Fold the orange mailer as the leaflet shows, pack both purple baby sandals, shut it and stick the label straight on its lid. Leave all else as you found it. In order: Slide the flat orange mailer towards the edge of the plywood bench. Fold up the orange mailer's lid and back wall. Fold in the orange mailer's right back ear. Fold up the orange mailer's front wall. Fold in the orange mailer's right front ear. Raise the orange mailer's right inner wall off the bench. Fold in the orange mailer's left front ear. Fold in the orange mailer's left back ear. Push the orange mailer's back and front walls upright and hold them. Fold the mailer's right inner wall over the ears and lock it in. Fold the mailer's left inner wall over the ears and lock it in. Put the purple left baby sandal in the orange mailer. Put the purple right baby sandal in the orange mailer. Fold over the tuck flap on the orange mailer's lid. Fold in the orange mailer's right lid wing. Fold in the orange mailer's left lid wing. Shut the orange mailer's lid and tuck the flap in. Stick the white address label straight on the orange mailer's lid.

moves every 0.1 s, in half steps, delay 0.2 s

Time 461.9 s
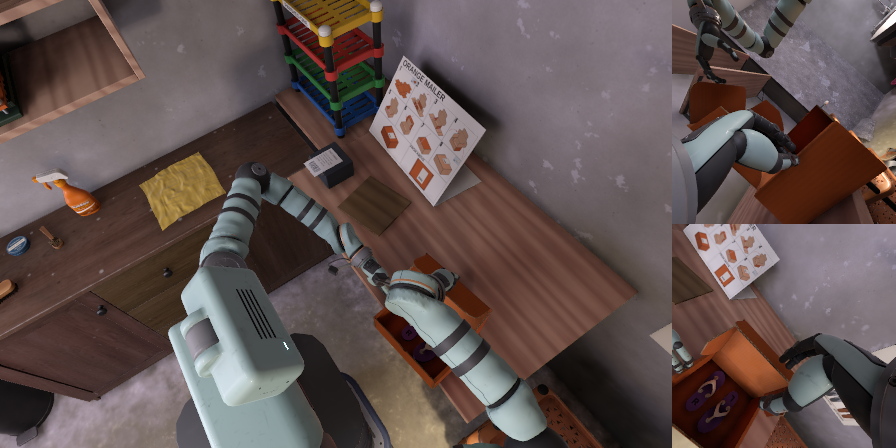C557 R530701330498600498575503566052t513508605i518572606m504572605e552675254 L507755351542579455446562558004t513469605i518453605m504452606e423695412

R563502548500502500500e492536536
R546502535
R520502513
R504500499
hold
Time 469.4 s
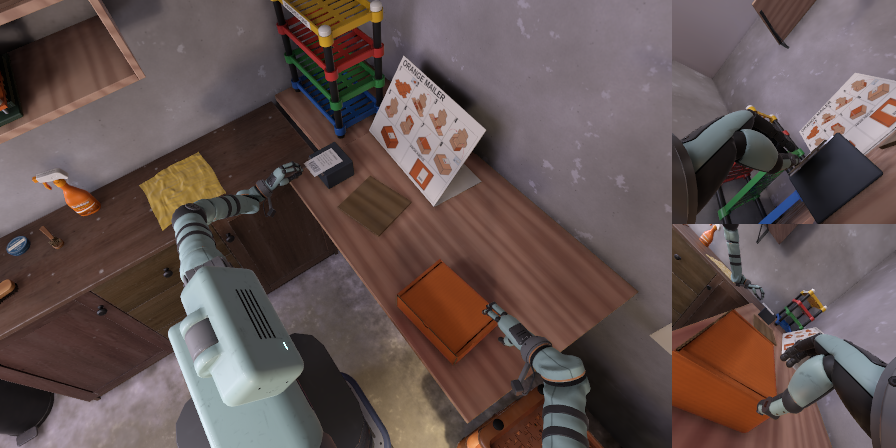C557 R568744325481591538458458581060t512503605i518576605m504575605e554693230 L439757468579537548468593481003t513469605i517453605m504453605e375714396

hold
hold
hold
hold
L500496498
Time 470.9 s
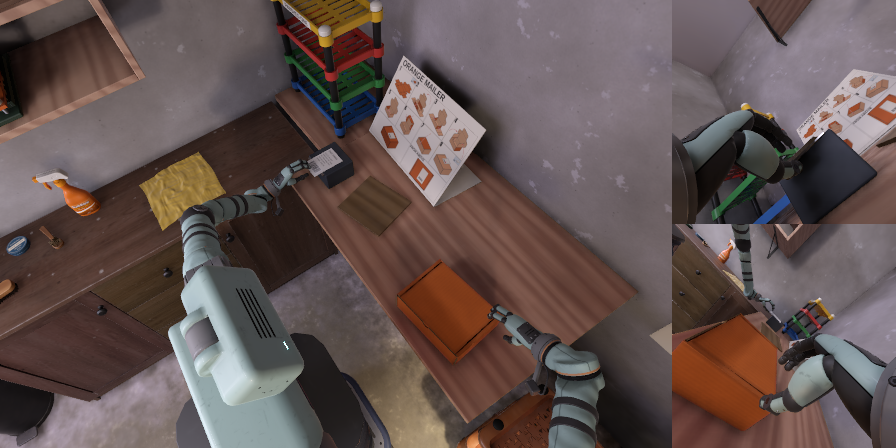C557 R569744325478591536454458578046t512509605i518567605m504567605e554693233 L445760471579537549468593480024t513479604i518443605m503442605e379718397

Rt500504500i500495500m500495500 L513498506
Rt500504500i500495500m500495500 L504496499
Rt500504500i500495500m500495500
Rt500505500i500495500m500495500
Rt500505500i500495500m500495500
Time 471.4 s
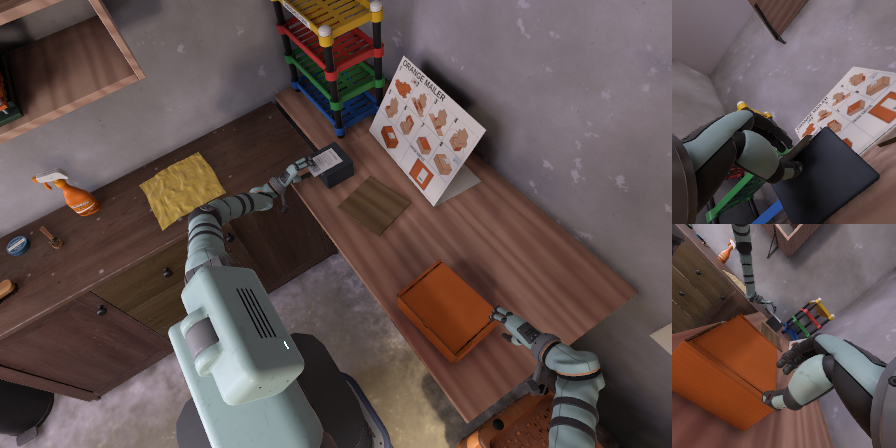C557 R569744325478591536454458578032t513515605i518560605m504559605e554693233 L449760473579537549468593480024t513479604i518442605m503442605e383720398

Rt500505500i500495500m500494500
Rt500505500i500495500m500494500 L497496496
Rt500505500i500495500m500494500
Rt500505500i500495500m500494500 L497496496
Rt500505500i500495500
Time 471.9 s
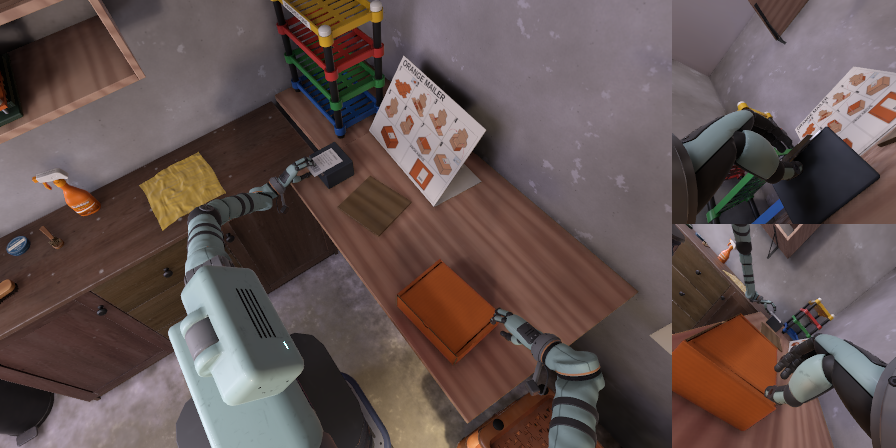C557 R569744325478591536454458578019t513521605i518553605m504552606e554693233 L449760473579537549468593480024t513479604i518442605m503442605e383720398

Rt500506500
Rt500506500
Lt500498500m500501500
Rt500506498i500495499m500498499 Lt500494500i500504500m500505500
Rt500502500i500499500m499500500
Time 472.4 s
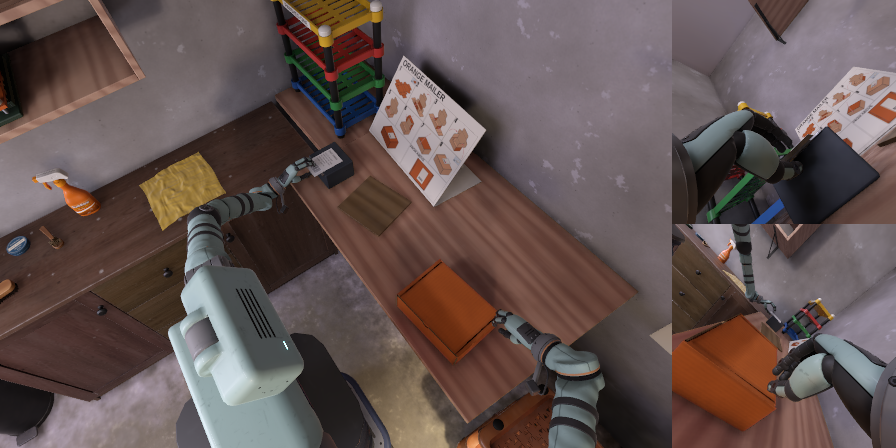C557 R569744325478591536454458578006t513529605i518548606m504547606e554693233 L448760473579537549468593480024t513479604i518442605m503442605e383720398

Rt500501500 Li500504500m500505500
Ri500502500m500501500 Lt500496500i500505500m500505500
Lt500496500m500505500
Lt500496500i500505500m500505500
Lt500496500i500505500m500505500
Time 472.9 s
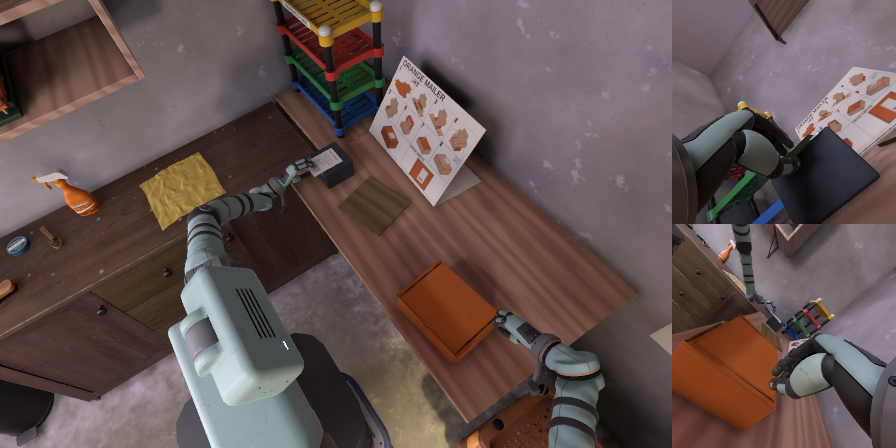C557 R569744325478591536454458578003t513531605i518546605m503547605e554693233 L449760473579537549468593480012t513473604i518448605m504449605e383720398

Lt500496500i500505500m500505500
Lt500496500i500505500m500505500
Lt500496500i500505500m500502500
Li500505500m500500499
Lt501489496i500507497m500504498
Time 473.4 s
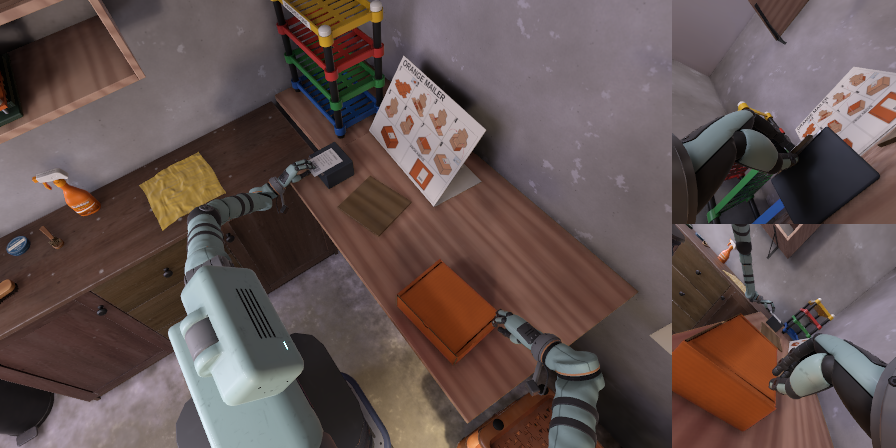C557 R569744325478591536454458578003t513531605i518547605m504547605e554693233 L448760473579537549468593480000t513468605i518455606m503455606e382720398

Lt503476488i499516492m501510495
Lt505465477i498523485m501514492
Lt505466477i498523484
L493494493t505466478i499525485m500515492
L482488487
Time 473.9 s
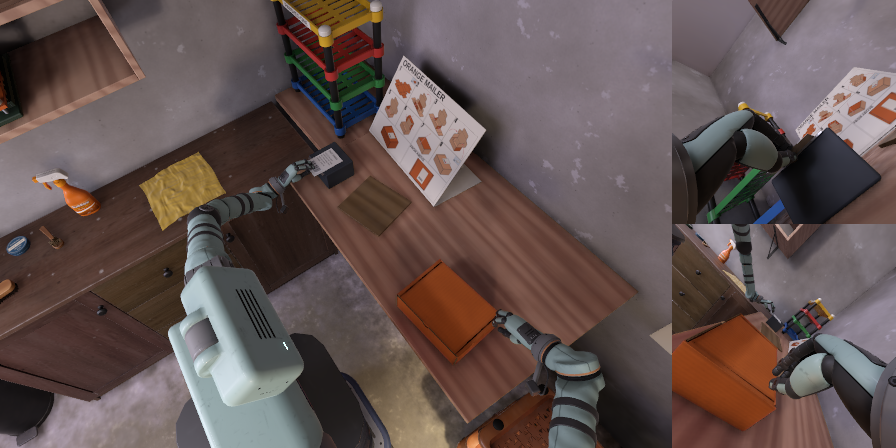C557 R569744324478591536454458578003t513531605i518547605m504547605e554693233 L449759473579537549469593481000t513464604i516457605m504456605e383720398

L473482482
L468472477t505468479i498525485
L470466479t505470481i497526484m500517490
L472460480t505472482i497527483m500518488
L475456482e472448501
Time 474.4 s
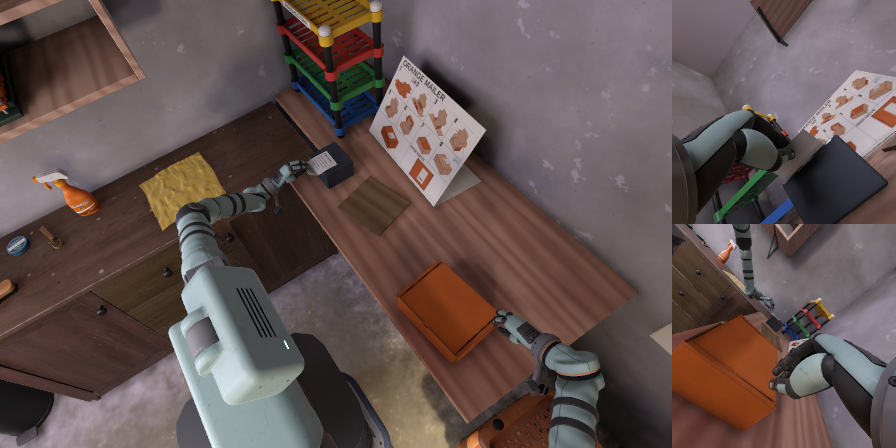C557 R569744324479591536454458578003t513531605i518547605m504547605e554693233 L442755469579537549468593480000t513460602i518455606m504454607e375713397

L475450482
L483448472502500500500
L499448460
L527462443
L552480426502500500500
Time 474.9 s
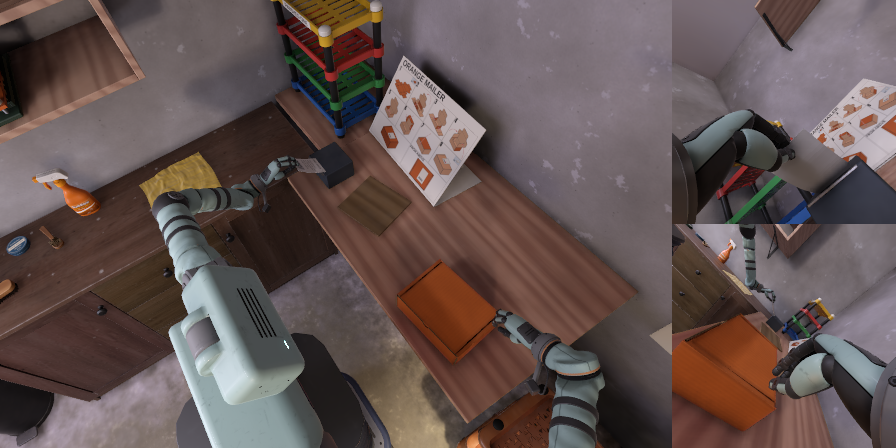C557 R569744325478591536454458578003t513531605i518547605m504547605e554694233 L438742462578537549468593480000t513460602i518455606m504455606e367696396

L563488418
L565490416502500502500e495500497
L565490414t505473483m501518488e500512498
Re498508502 L565488414502500500500e496526499
L565488414
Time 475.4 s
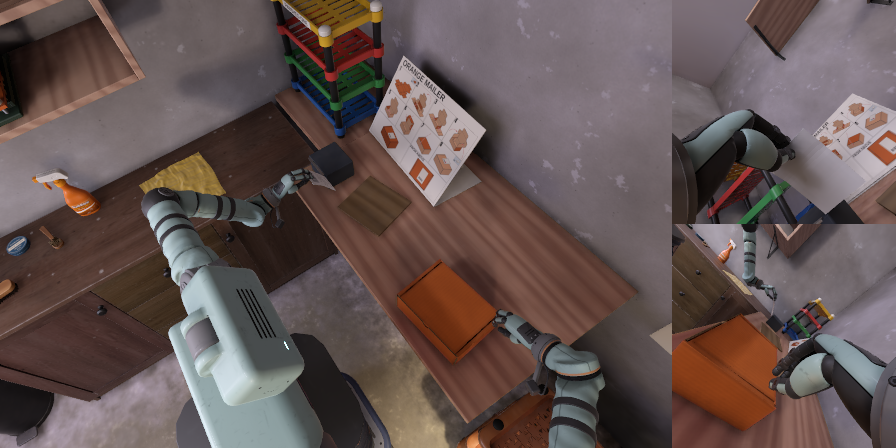C557 R569744325478591536454458578003t513531605i518547605m504547605e554694233 L453740444577538551467593481000t513460602i518455606m504455606e365693395

L566490414502500500500
L567490416502500502500
L567488416502502502500
L567488416
L566490414502500500500
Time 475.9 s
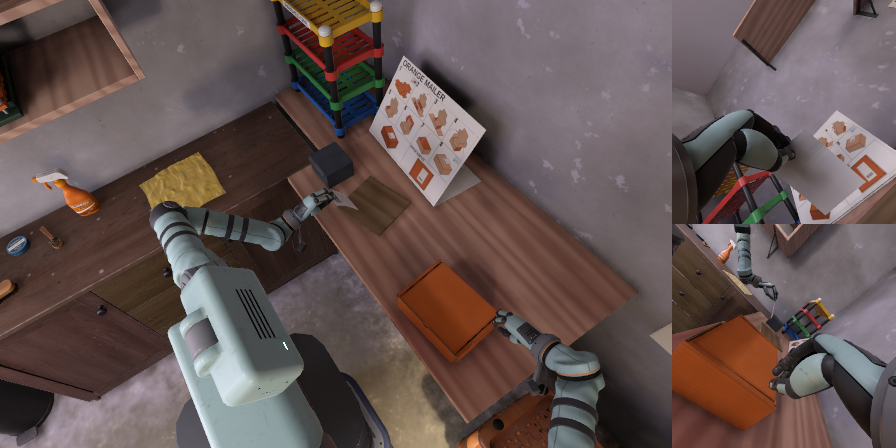C557 R569744325478591536454458578003t513531605i518547605m504547605e554694233 L471738421576537553467593482000t513461602i518455606m503455606e365705392

L566492414
L567492416502502502500e554584485
L567492416502502502500e564582483
L566492414e573584473
L568492413502500500500t505474484i497528482m502519487
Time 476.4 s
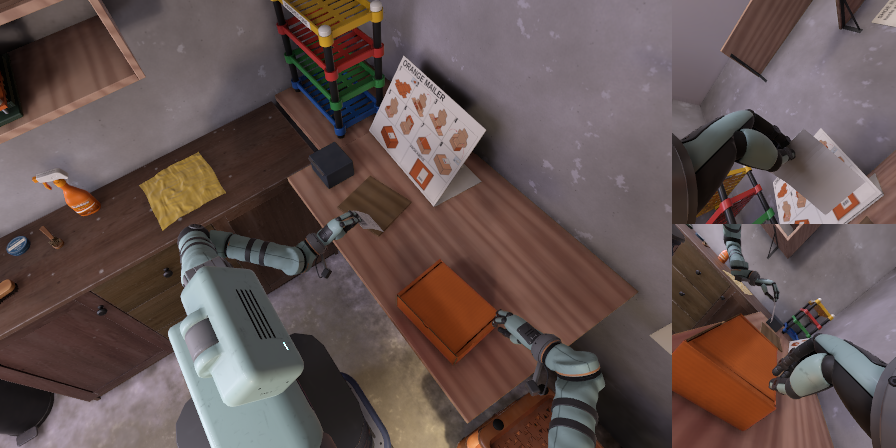C557 R569744324478591536454458578003t513531605i518547605m504547605e554694233 L489736399576537554466593483000t513461602i518455606m503455606e374728388

L568494413502500502500
L568494413
L568494413
L568494413502500500500
L566494414502500502500
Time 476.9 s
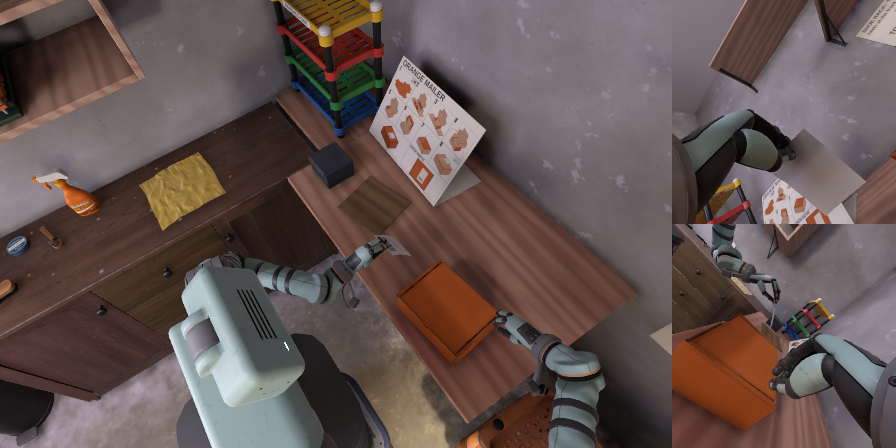C557 R569744324478591536454458578003t513531605i518547605m504547605e554694233 L509735374575537555466592484000t513461602i518456606m503456606e399753374

L566494414
L566494414502500500500
L566492412e587510441
L566492414502502502500e592496458
L554496426e576492467
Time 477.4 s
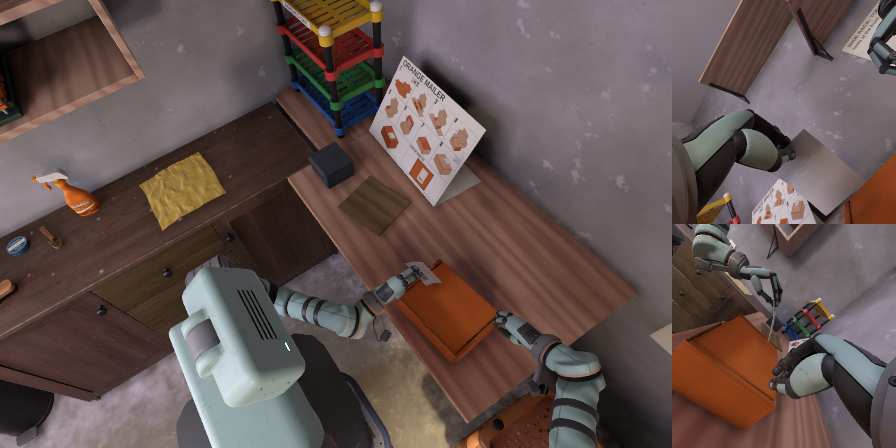C557 R569744324478591536454458578003t513531605i518547605m504547605e554694233 L527734351573537557465593485000t513461602i518456606m503456606e423761355

L541502444e553494467
L523500466e531496479
L506498487
Lt504474485
hold
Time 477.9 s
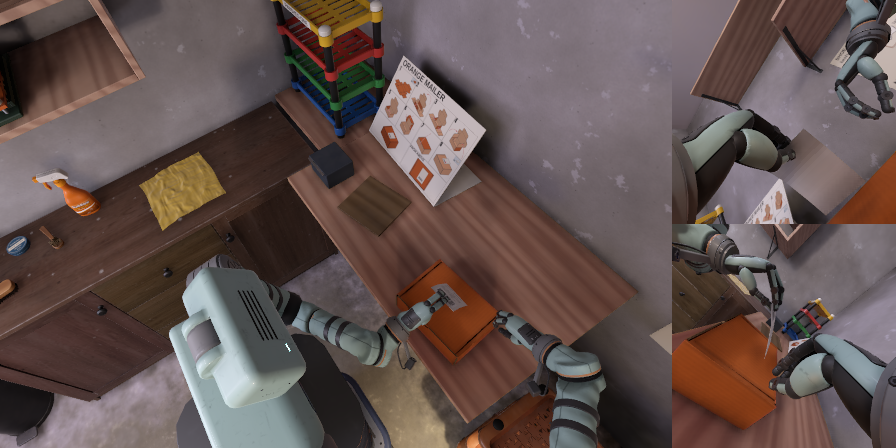C557 R569744324478591536454458578003t513531605i518547605m504547605e554694233 L537734338573537557464592486000t513461602i518456606m503456606e435760348

hold
hold
hold
hold
L496498503
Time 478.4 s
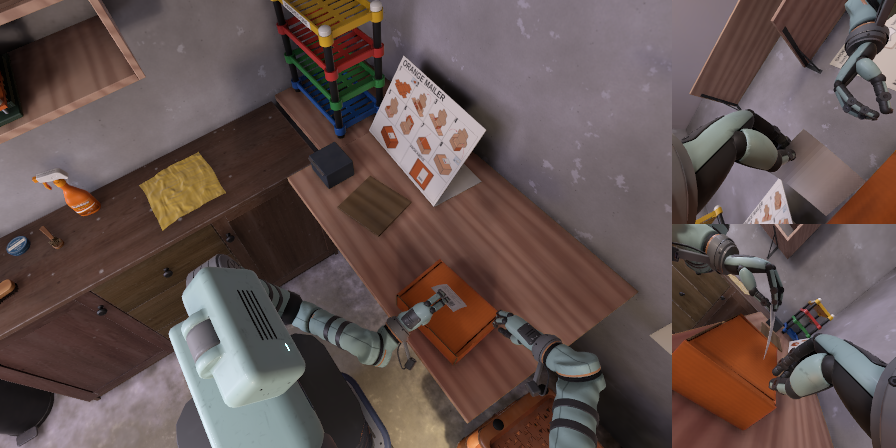C557 R569744324478591536454458578003t513531605i518547605m504547605e554694233 L537734339574537557464592486000t513461603i518456605m503456606e435760349

L495498505
hold
hold
Lm502519486
hold
L500504500498498498500
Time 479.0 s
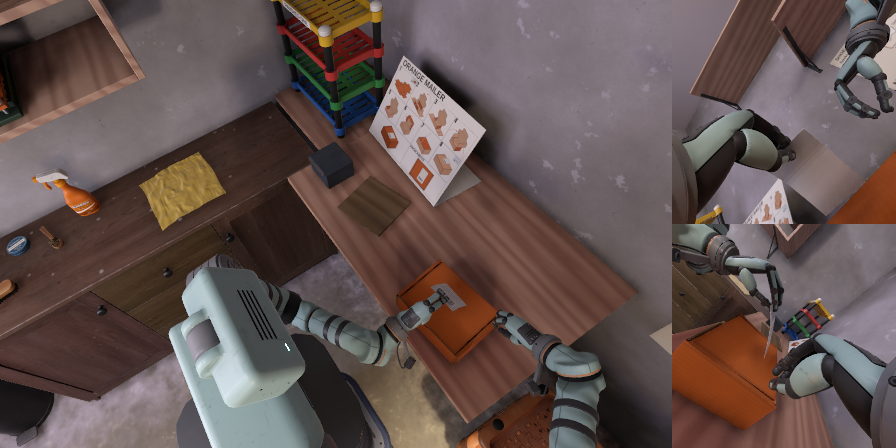C557 R569744324478591536454458578003t513531605i518547605m504547605e554694233 L537735339574537557464592486000t513461603i518456605m503456606e434760349

L502514502495496497500
R480502528 L503518504495494495500
R456508566500502500500 L503520504493494495500
R442510589500504500500 L501522504495496497500
R439512594500506500500 L496522503498498498500t505474486
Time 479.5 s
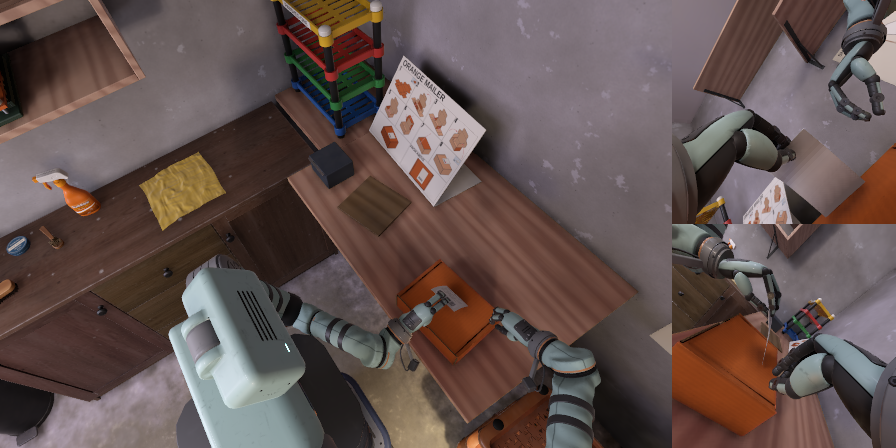C557 R567745328478591536454458578003t513531605i518547605m504547605e554695234 L538738339573537558467593482000t513462603i518456605m503456606e435760348

R445516582500506500500 L494524499
R455518567 L493524495
R467522544 L493524495
R478526524 L493524495
R490524512 L493522495
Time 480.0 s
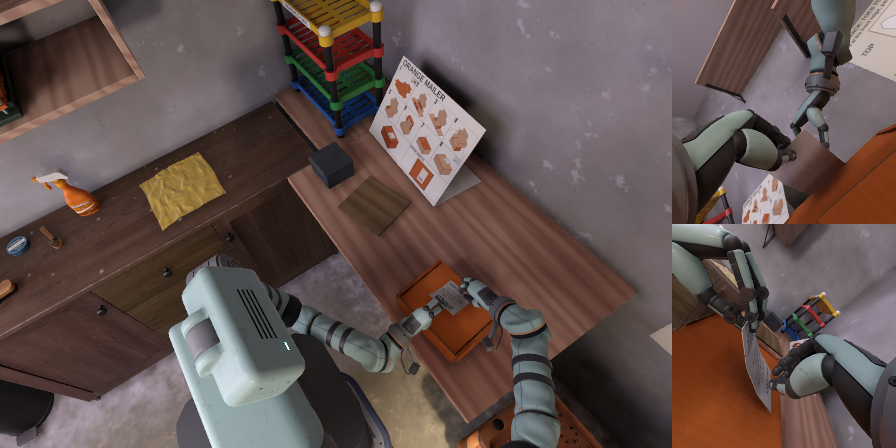C557 R552751351479591537457458580003t513531605i518547605m504547605e552700251 L537746339572537558469593480000t513462603i518456605m503457605e434760346

R494520503 L493520495
R498514498500502498500 L493512497
hold
R496506501500500500500t500495501
Rt500494502
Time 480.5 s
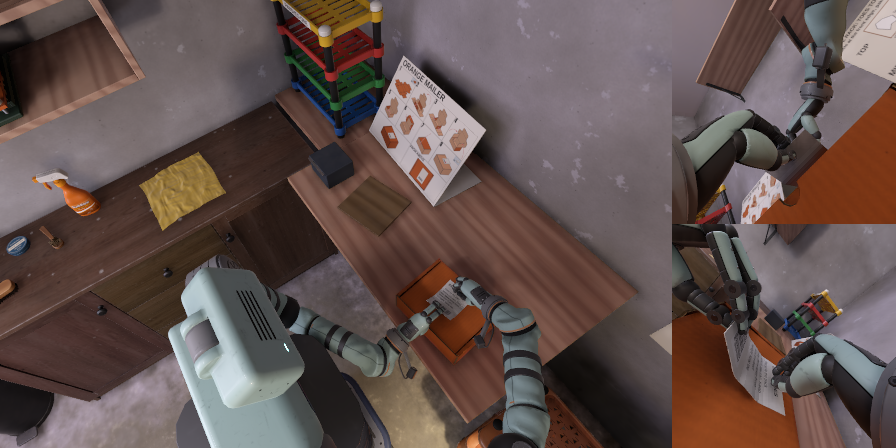C557 R551755352480591537457458580000t513536603i518547605m504547605e551703253 L536751338572537558469593480000t513462603i518456605m503457605e432761346

Rt500493502
Rt500492502
R496500503t500491503
R494488503t500490503
R499480496500498500500t500490503
R512482474 L498498500t504474485i497528482
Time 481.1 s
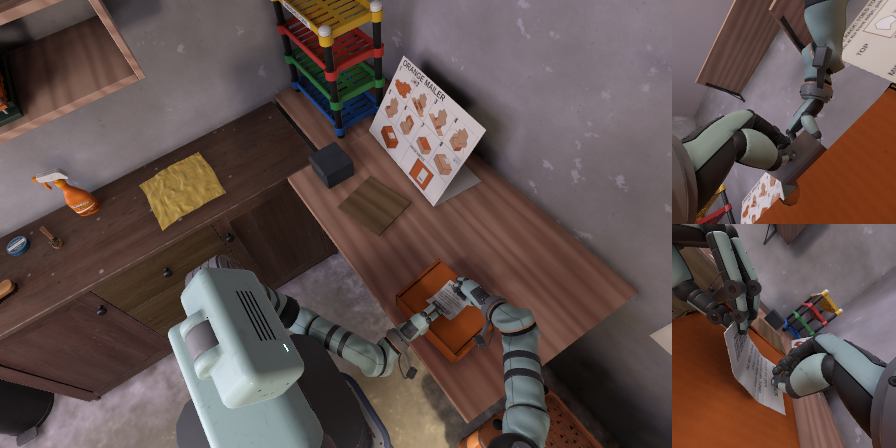C557 R551755352480591537457458580001t513534604i518547605m504547605e551702253 L536751338572537558468593480000t513462603i518456605m503457605e432761346

R523488454t500501500 L498498498500500498500
R527494445t500505499
R527498447
R523502456
R515508469t500502499 L498492502
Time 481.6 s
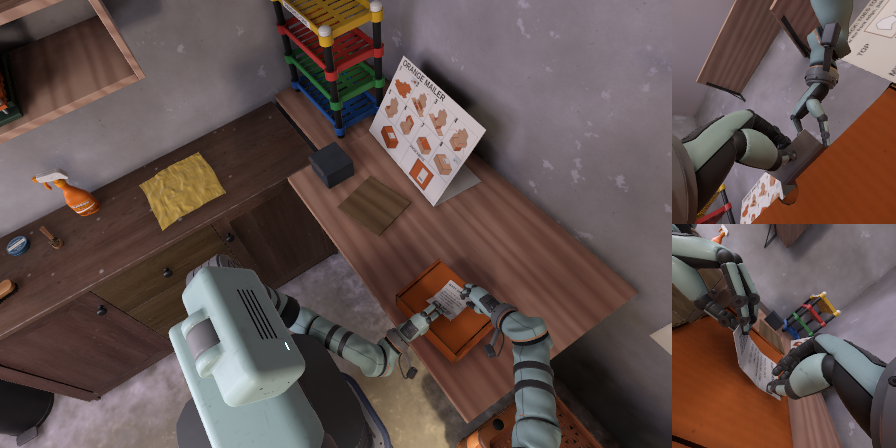C557 R557752343479590537457457579005t513529605i518547605m504547605e553700244 L536751338573537558469593480000t514462603i518456605m503457605e432761346

R508514485 L503480506
R500516498 L508470509
R496510503 L510468510
R496506501 L510468510i497529481e518494509
Rt499495502 L510466509e518494511
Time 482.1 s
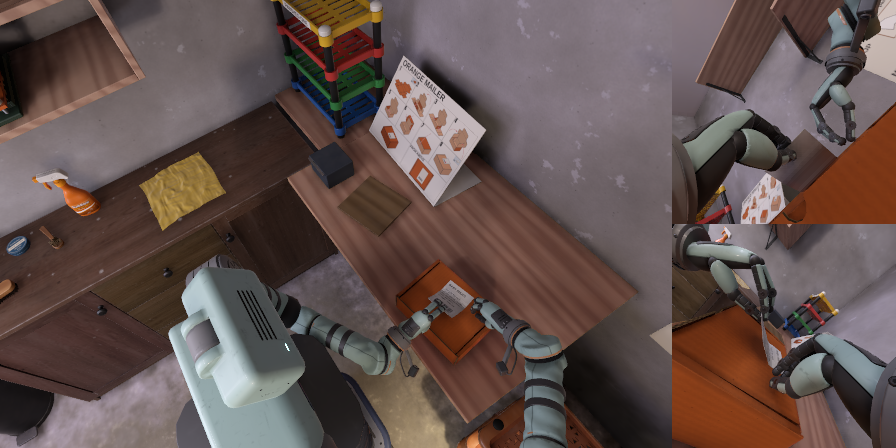C557 R560755337479590537457457579000t513535603i518547605m504547605e552702241 L538747339573537558469593480000t513462603i518456605m503457605e434760346

Rt499494502 L510468510
Rt499492502 L510470509
L505472507
Rt498490503 L503474508500502500500
Rt498490503 L503474506500504500500
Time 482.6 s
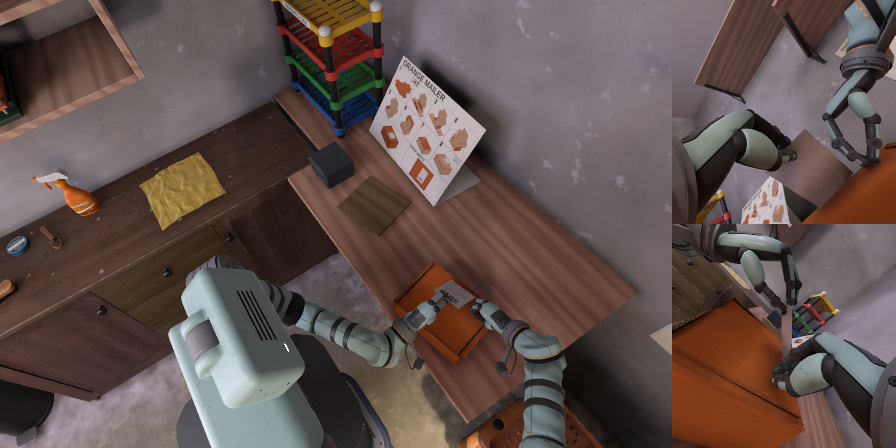C557 R560755337479590537457457579000t514536603i518547605m504547605e552702241 L541739342573537558469593480000t514462603i518456605m503458605e437759348

Rt498489503 L501476504500508500500
Rt498488503 L499480504500510500500t502474485
Rt498487503 L496486503
hold
Rt498486503
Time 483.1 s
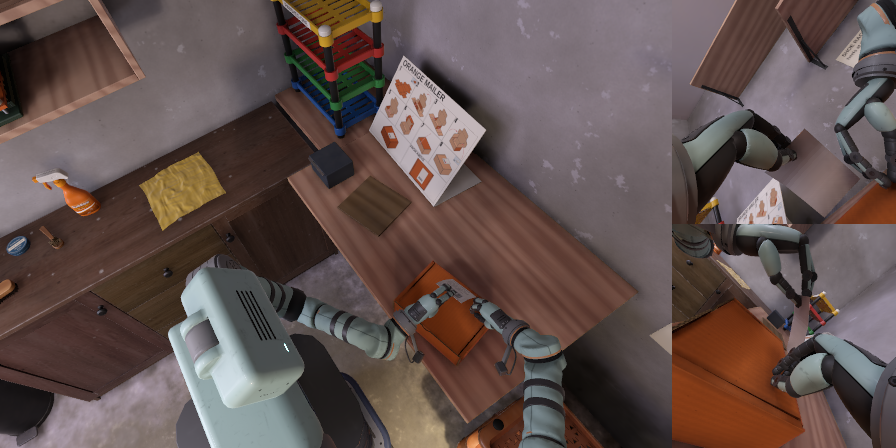C557 R560755337479590537457457579000t513535603i518547605m504547605e552702241 L542734343575537554468593482000t514463603i518456605m503458605e438758351

L500500500
Rt497485503 L498502498
Rt497484503 L495510495505498503500
L492520491507496507500
Rt497483503 L490524491507496505500
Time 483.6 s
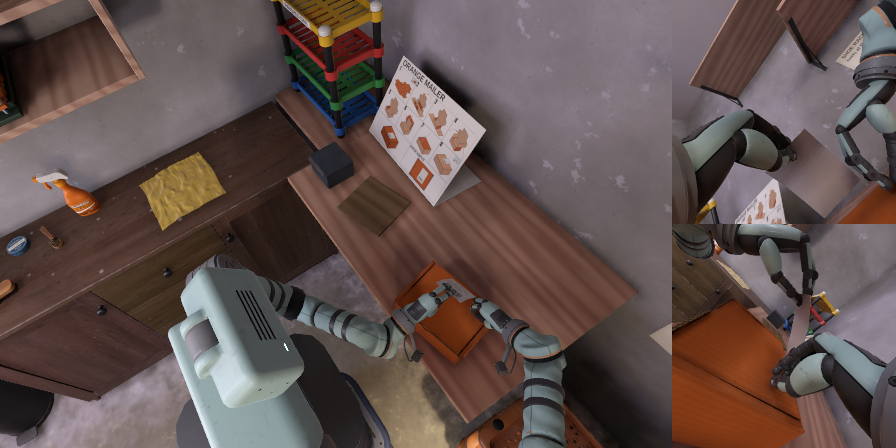C557 R560755337479590537457457579000t513535604i518547605m504547605e552702241 L541734342576537554467593482000t514463603i518456605m503458605e437758351

Rt497483503 L488524492503498504500
Rt497482503 L488526490
L488526488
Rt497481503 L488524488
L488526490
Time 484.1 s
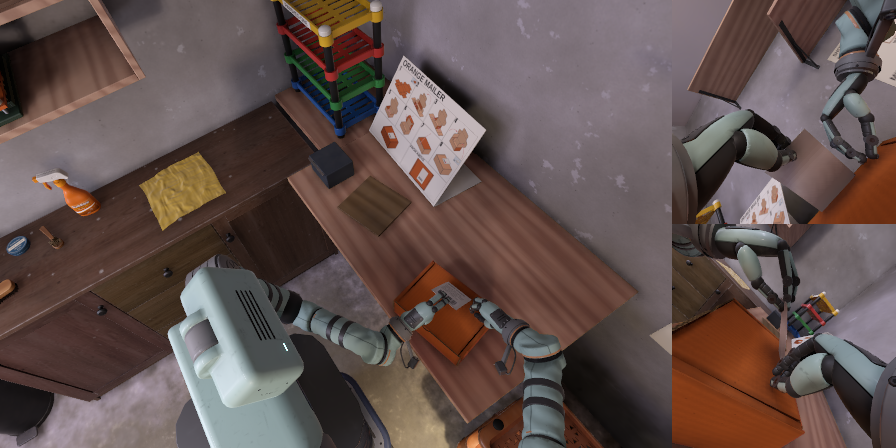C557 R560755337479590537457457579001t513534604i518547605m504547605e552702242 L538741340573538557464592485000t514463603i518456605m503458605e434760349

L490524491
Rt497481502 L493522493
L493522495
Rt497481502 L493518495
L497510496
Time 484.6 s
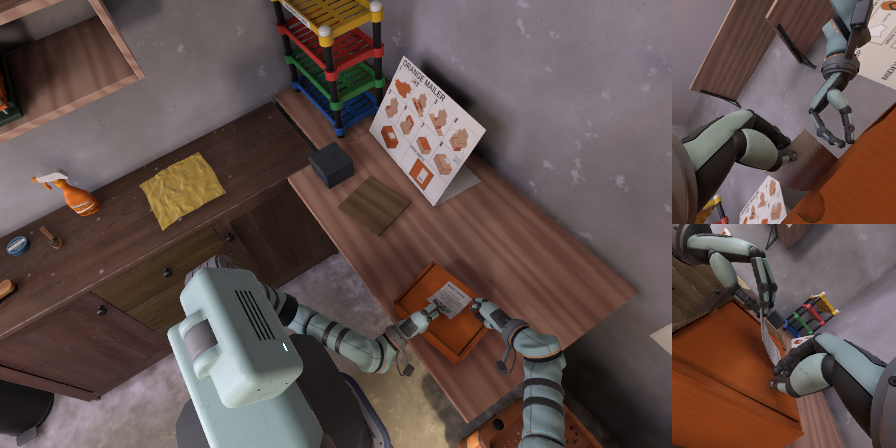C557 R560755337479590537457457579002t513533604i518547605m504547605e552702242 L536748338573538557464592485000t514463603i518456605m503458605e432761348

hold
Rt498481503
Li497529480
Rt498482503
hold
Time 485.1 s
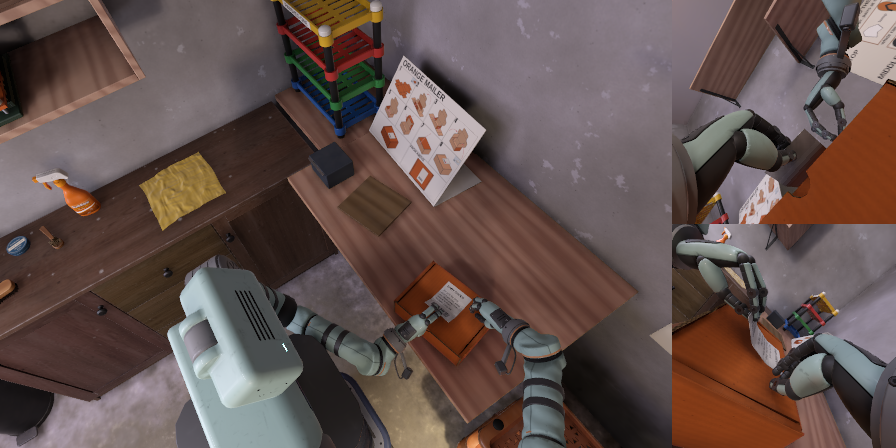C557 R560755337479590537457457579003t512531604i518547605m504547605e552702242 L535751337573538557464592485000t514463603i518456605m503458605e431761347

Rt498483502 L502498500
hold
L502498500
Rt498484502
hold
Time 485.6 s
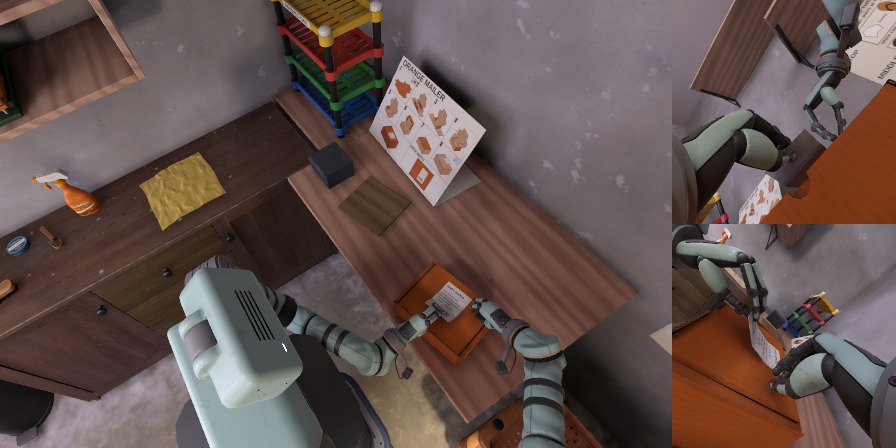C557 R560754337479590537457457579003t512531604i518547605m504547605e552702242 L535750337573538557464592485000t514463603i518456605m503458605e431761347

hold
R500496500t498484503
R501478504t498485503
R488474524500496498500
R466480550500490500500t500500501
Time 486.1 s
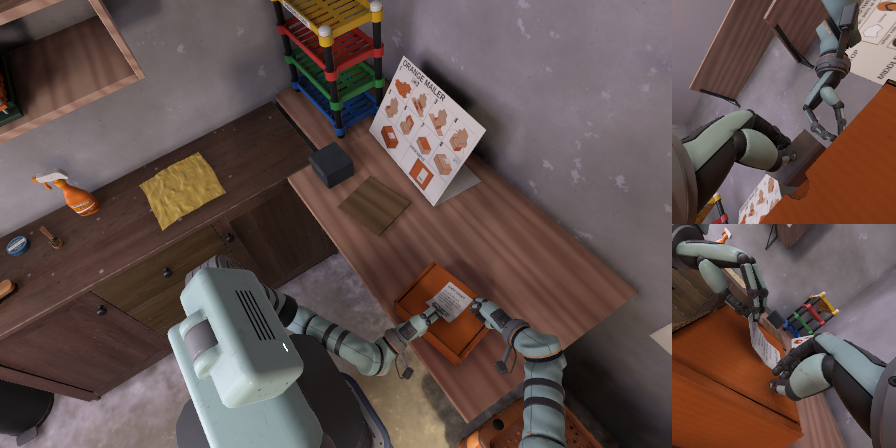C557 R560754337479590537457457579006t512529605i518547605m504547605e553701241 L536751337573538557464592485000t514463603i518456605m503458605e431761347

R454490563500490500500t502511498
R455498560500490500500t502513498
R467506544t501511498
R478514524
R487518508
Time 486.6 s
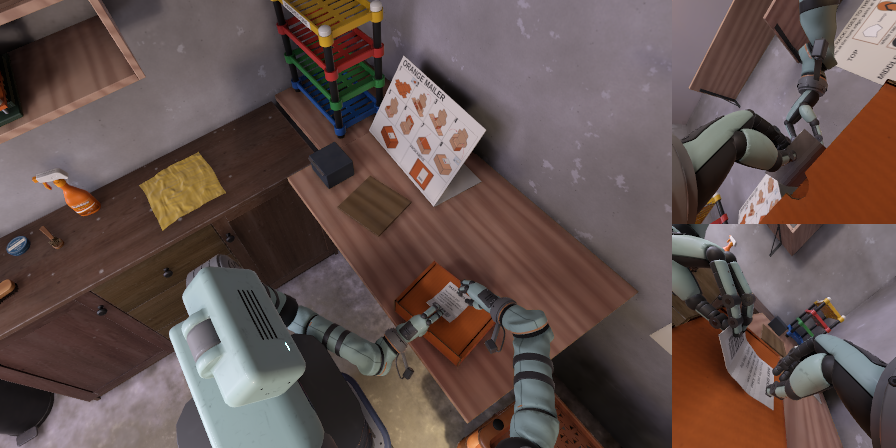C557 R552751349476591535451458576008t512526606i518547605m504547605e551700253 L536751337573538557464592485000t513463603i518456605m503458605e431761347

R496518501
R498514498
R496510501500498498500t500497500
Rt500495501
R498506502500500500500t500493501
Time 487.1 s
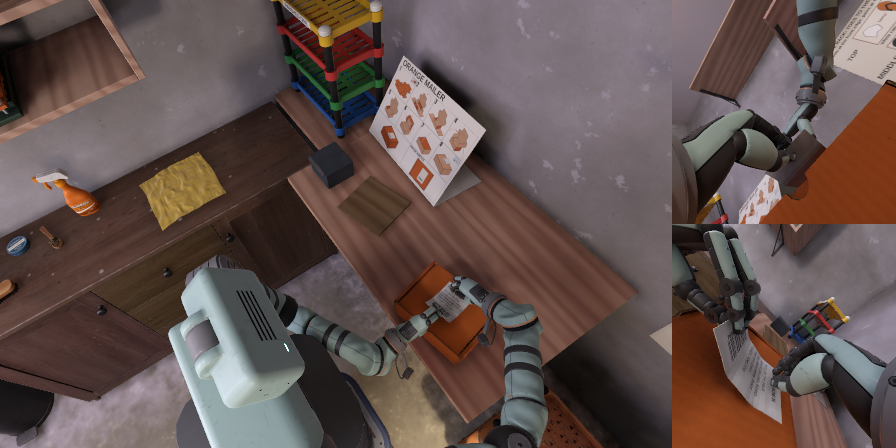C557 R550755352476591535450457576000t513536604i518547605m504547605e550703256 L536751337573538557464592485000t513463603i518456605m503458605e431761347

R498504500t499492502 Lt501473485i497530479
Rt499491502 Lt501475487i498527483m502515490
Rt499490503 Lt500488496i499513494m501507496
Rt499490503 Lt500501500i500499500m500499500
Rt499489503 Lt500501500
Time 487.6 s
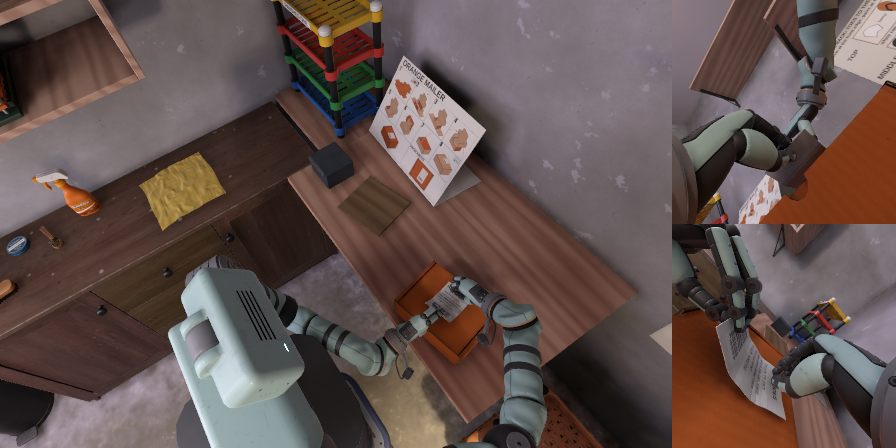C557 R550755352476591535450458575000t513536603i518547605m504547605e550703256 L536751337573538557464592485000t513463603i518456605m503458605e431761347

Rt499488503 Lt500502500i499499500m500498500
Lt500502499i499499499m500498499
Rt499487503 Lt500504499i500497499m500496499
Rt498486503 Lt499512500i500490499m500490500
Lt499515501i500490500m500490501
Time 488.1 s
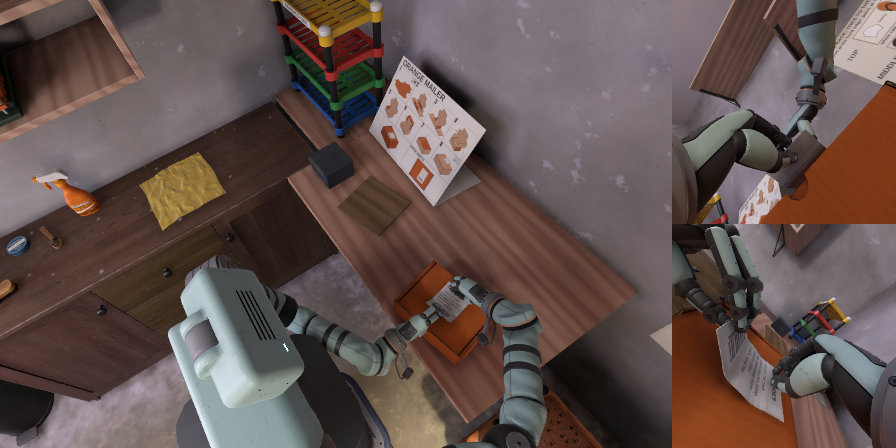C557 R550755353476590535450457575000t513535603i518547605m504547605e550703257 L536751337573538557464592485000t514465604i518454606m503455605e431761347

Rt498485503 Lt499515501i500493501
Rt498484504 Lt498511500
L498496500t498508500
Rt498483504 L500494502t497505501
R500508498 L500492502
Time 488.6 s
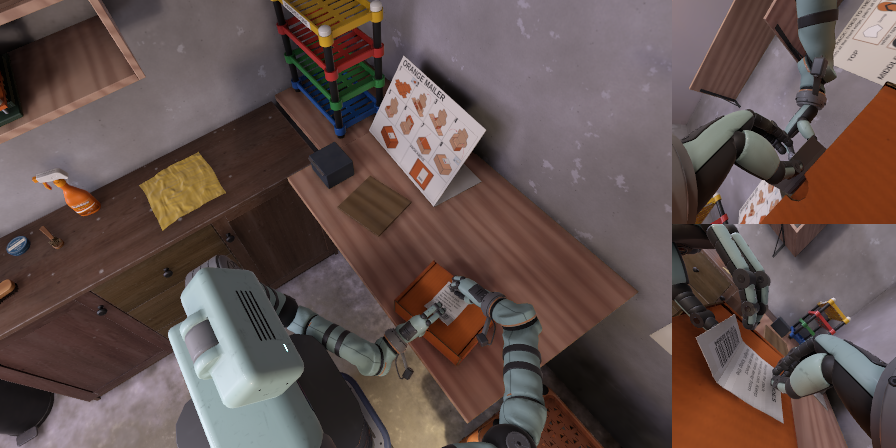C557 R550755353476590535450457575000t513534603i518547605m504547605e550703257 L536750337573538557464592485023t514480604i518444606m503445605e431761347

Rt498482503 Lt496500501
Lt496498501
Rt499481502 Lt496497500
Lt497497500
Rt499480502 L491498495t497497500
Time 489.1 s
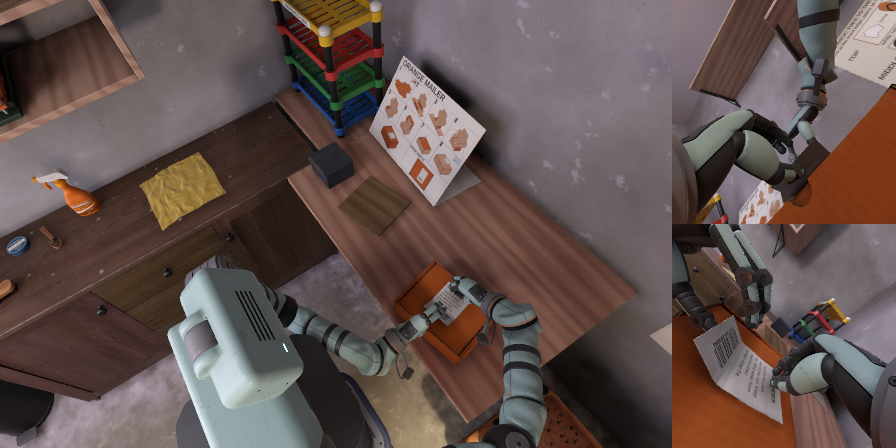C557 R550755353476590535450457575000t513534604i518547605m504547605e550703257 L536749337573538557464592485025t513482605i518444606m503445605e431761347

L484498487e492502499
Rt497480503 L476492478t498497499
Rt495480503 L469486473t499495499
Rt492481503 L456482489t501496499
Rt492481503 L449482521t502498500
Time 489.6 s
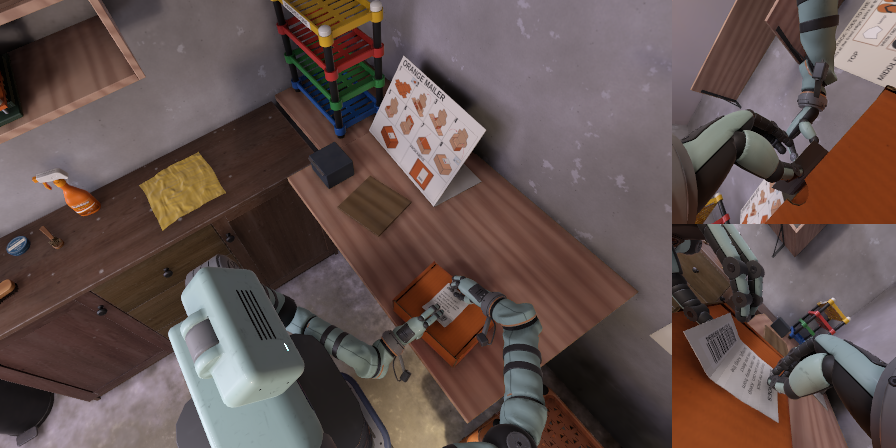C557 R550755353476590535450457575002t518532604i518547605m504547605e550703256 L533749335573538557464592485024t511481605i518444606m503445605e430761346

R499498496t492481502 L446484550498502502500
R495484493t492482502 L447488572495504507500e440492565
R476484478 L456492585490506512500e445482582
R457492461t498493501 L460496590486508515500
R459504462t500500501 L462498590485510517500
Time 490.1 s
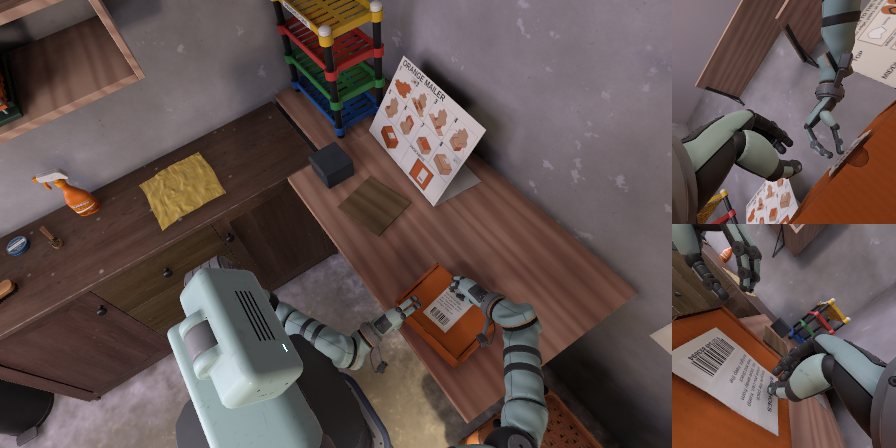C557 R549753352476591535450458576012t510523606i518547605m504547605e550702255 L520746342573541555461591484020t512477605i518444606m503445605e416762353

R476516476t502504500 L465496591485510517500
R488522490t504506500 L465498593485510517500
R496522499t506504500 L467500595485510517500
Rt507501500 L479498568488508512500
Rt506497501 L493498528
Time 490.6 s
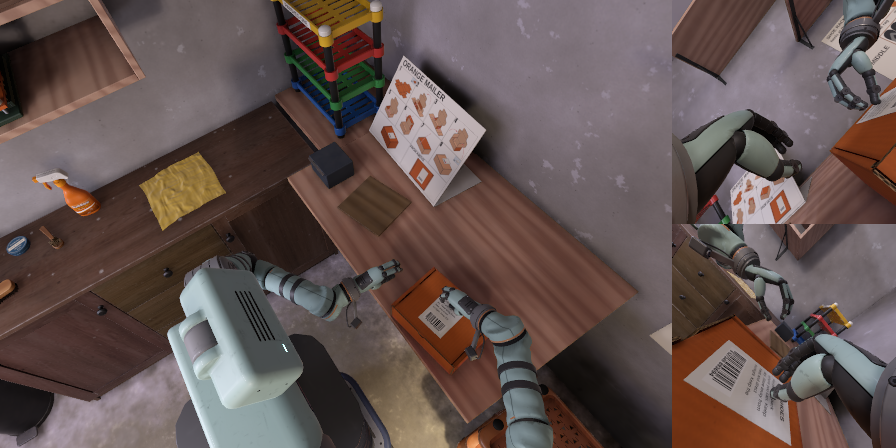C557 R542754345477591535450458576008t506526605i518547605m504547605e552701246 L509746366570559540446581476020t512477605i518444606m503445605e402749380

R495498497t506495501
R492478491t504493502
R478476479t503494502
R461490464t499500500
R464506466t498502500
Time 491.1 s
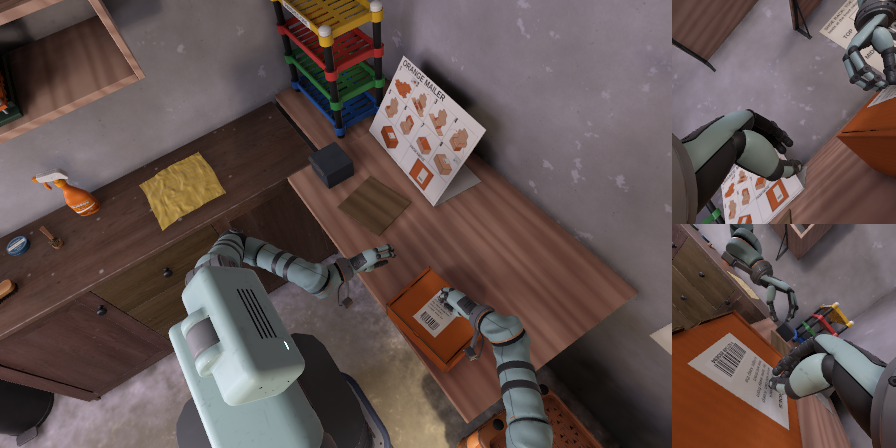C557 R541753345476591535450458576004t515530604i518547605m504547605e552700245 L507746375568565534441576474020t512477605i518444606m503445605e397740390

R480516479t498503499 L498498498
R492518491
R498512498
R496508499t499498501
R493504497
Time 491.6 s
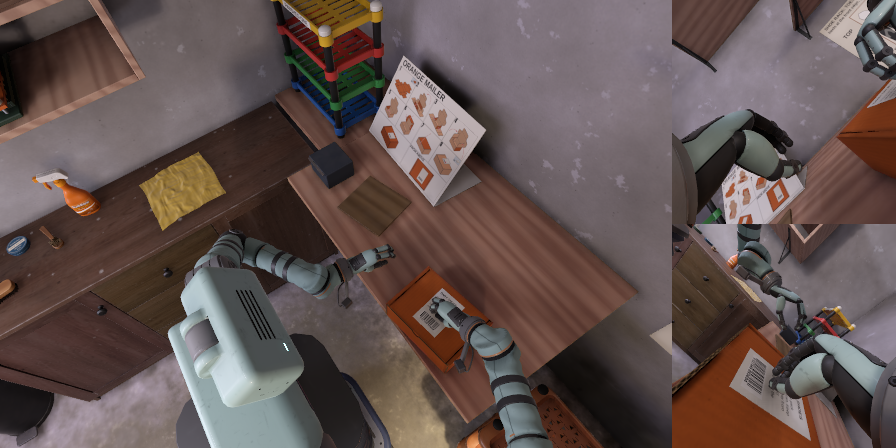C557 R535755338477591535450458576001t513533604i518547605m504547605e553700239 L507746375568565534441576474020t512477605i518444606m503445605e397740390

R493500497t499494502
R495496497t500493502
R495486495t501492502
R493474493t501492502
R495476495t501497501
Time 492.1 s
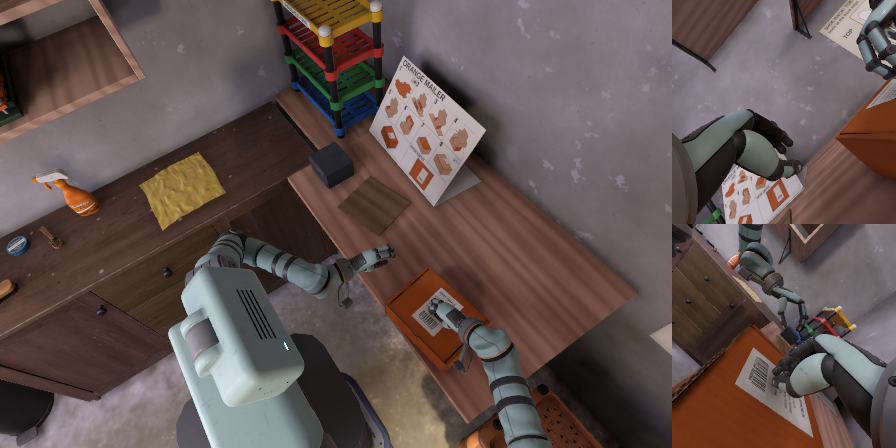C557 R534755338476591535450458576001t512534604i518547605m504547605e553699238 L507747375568565534441576474020t512477605i518444606m503445605e397740390

Rt500501500
R498496498t500503499
hold
hold
hold
hold
